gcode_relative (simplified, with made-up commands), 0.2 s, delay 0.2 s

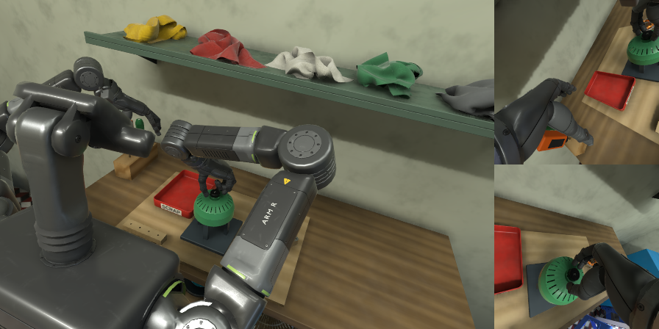R 450 -36 181, -1 0 -100, 76 -65 -1, 37, tips 15 21 124, 24 73 125, 6 73 125, -10 40 66, -22 39 60. L 498 257 255, 0 0 -100, -82 57 0, 96, tips 15 12 123, 21 -106 124, 4 -106 125, -13 -107 122, -28 -104 102. Base. Camera -126 -300 711, 79 24 -56, 36 -93 11

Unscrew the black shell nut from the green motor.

T1 G91 G1 X0.0 Y-0.1 Z-0.4 A0.0 B0.0 C0.0 S21.5
T1 M100 (thumb) -0.1 5.1 0.0
T1 M100 (index) 0.0 -4.0 0.0
T1 M100 (middle) 0.0 -4.0 0.0
